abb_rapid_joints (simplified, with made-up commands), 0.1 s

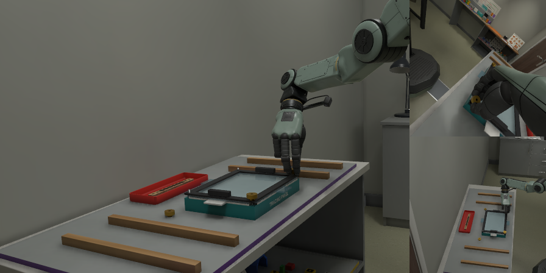R joints 52 49 31 28 -104 -128, 496 -403 80, 0 1 -100, 21 98 1, 15, tips 19 39 148, 31 73 149, 9 74 149, -14 52 67. Torso joints 709. Base. Camera 451 879 370, 22 -96 -15, -97 -22 -6
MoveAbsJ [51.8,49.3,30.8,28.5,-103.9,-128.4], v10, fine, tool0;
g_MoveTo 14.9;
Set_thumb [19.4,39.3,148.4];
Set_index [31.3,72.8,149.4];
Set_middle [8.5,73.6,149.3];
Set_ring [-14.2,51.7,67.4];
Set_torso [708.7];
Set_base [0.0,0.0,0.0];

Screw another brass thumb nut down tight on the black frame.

MoveAbsJ [52.2,46.7,36.1,29.6,-104.4,-124.5], v300, fine, tool0;
g_MoveTo 0.4;
Set_thumb [20.4,55.7,143.3];
Set_index [29.7,65.4,147.0];
Set_middle [8.2,65.0,145.7];
Set_ring [-13.8,51.3,67.4];
Set_base [-0.1,-0.2,0.0];
